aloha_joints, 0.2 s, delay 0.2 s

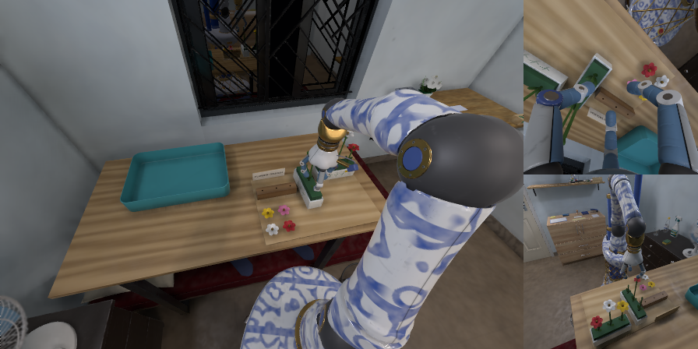R joints 18 15 23 106 -6 60 -109, 477 13 190, 0 1 -100, -44 90 1, 54, tips 0 -35 146, 30 18 146, -30 18 146. Torso joints 475. Base. Camera 18 158 717, 66 6 -75, 9 -100 0
[0.322, 0.270, 0.406, 1.845, -0.108, 1.052, -1.906, 0.38, 0.000, -0.035, 0.146, 0.030, 0.018, 0.146, -0.030, 0.018, 0.146, 0.475, 0.000, 0.000, 0.000]

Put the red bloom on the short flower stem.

[0.261, 0.229, 0.410, 2.111, -0.122, 0.822, -1.735, 0.38, 0.000, -0.035, 0.146, 0.031, 0.018, 0.146, -0.030, 0.018, 0.146, 0.475, 0.000, 0.000, 0.000]
